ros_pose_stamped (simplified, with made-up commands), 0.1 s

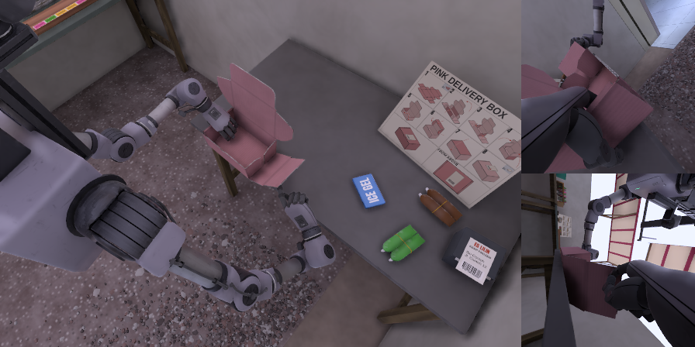R 427 -373 859, 89 42 -20, -19 72 67, 0, tips 32 78 94, 26 110 121, 5 40 64, -11 37 58, -27 36 54. L 542 8 820, 24 -4 -97, 28 96 3, 54, tips 15 -12 124, 24 -81 125, 5 -80 125, -13 -75 122, -34 -76 110. Base. Camera 27 -536 1810, 38 28 -88, 50 -86 -6
right_pose: {position: {x: 0.4267, y: -0.3730, z: 0.8593}, orientation: {x: 0.119, y: 0.765, z: 0.356, w: 0.523}}
right_gripper: {position: 0.0000}
right_thumb: {thumb_x: 0.0325, thumb_y: 0.0781, thumb_z: 0.0943}
right_index: {index_x: 0.0265, index_y: 0.1100, index_z: 0.1210}
right_middle: {middle_x: 0.0050, middle_y: 0.0401, middle_z: 0.0639}
right_ring: {ring_x: -0.0112, ring_y: 0.0371, ring_z: 0.0582}
right_little: {little_x: -0.0268, little_y: 0.0362, little_z: 0.0543}
left_pose: {position: {x: 0.5417, y: 0.0078, z: 0.8204}, orientation: {x: 0.141, y: 0.982, z: -0.002, w: 0.123}}
left_gripper: {position: 0.0537}
left_thumb: {thumb_x: 0.0147, thumb_y: -0.0118, thumb_z: 0.1241}
left_index: {index_x: 0.0236, index_y: -0.0806, index_z: 0.1248}
left_middle: {middle_x: 0.0050, middle_y: -0.0804, middle_z: 0.1250}
left_ring: {ring_x: -0.0132, ring_y: -0.0747, ring_z: 0.1217}
left_little: {little_x: -0.0340, little_y: -0.0756, little_z: 0.1097}
base: {forward: 0.0000, left: 0.0000, turn_left: 0.000}

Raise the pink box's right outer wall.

right_pose: {position: {x: 0.4316, y: -0.3561, z: 0.8726}, orientation: {x: 0.117, y: 0.798, z: 0.385, w: 0.448}}
right_thumb: {thumb_x: 0.0324, thumb_y: 0.0782, thumb_z: 0.0941}
right_index: {index_x: 0.0266, index_y: 0.1105, index_z: 0.1212}
right_middle: {middle_x: 0.0050, middle_y: 0.0407, middle_z: 0.0636}
right_ring: {ring_x: -0.0112, ring_y: 0.0371, ring_z: 0.0583}
right_little: {little_x: -0.0266, little_y: 0.0362, little_z: 0.0543}
left_pose: {position: {x: 0.5399, y: 0.0107, z: 0.8077}, orientation: {x: 0.140, y: 0.982, z: 0.016, w: 0.125}}
left_gripper: {position: 0.0530}
left_thumb: {thumb_x: 0.0148, thumb_y: -0.0124, thumb_z: 0.1242}
left_index: {index_x: 0.0235, index_y: -0.0794, index_z: 0.1257}
left_middle: {middle_x: 0.0050, middle_y: -0.0801, middle_z: 0.1250}
left_ring: {ring_x: -0.0136, ring_y: -0.0753, ring_z: 0.1217}
left_little: {little_x: -0.0338, little_y: -0.0758, little_z: 0.1097}
base: {forward: -0.0001, left: 0.0001, turn_left: 0.000}
